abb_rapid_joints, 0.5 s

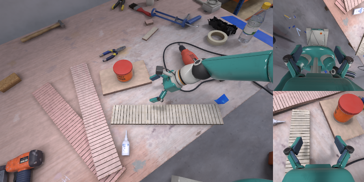R joints 47 13 106 59 30 67, 490 -513 90, 74 6 -67, 17 -98 10, 96. L joints -41 33 66 -15 95 41, 438 -18 264, 0 0 -100, 0 -100 0, 96. Torso joints 425. Camera 440 -168 651, 17 -50 -85, -97 -21 -7
T_ROB_R: MoveAbsJ [46.9,13.2,106.1,58.6,29.7,67.4], vmax, fine, tool0;
T_ROB_R: g_MoveTo 96.0;
T_ROB_L: MoveAbsJ [-40.5,32.6,65.5,-15.1,95.2,41.0], vmax, fine, tool0;
T_ROB_L: g_MoveTo 96.0;
Set_torso [425.3];

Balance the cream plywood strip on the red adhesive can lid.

T_ROB_R: MoveAbsJ [44.1,3.0,128.0,70.8,18.0,51.3], vmax, fine, tool0;
T_ROB_L: MoveAbsJ [-40.5,32.6,65.6,-15.1,95.1,41.0], vmax, fine, tool0;
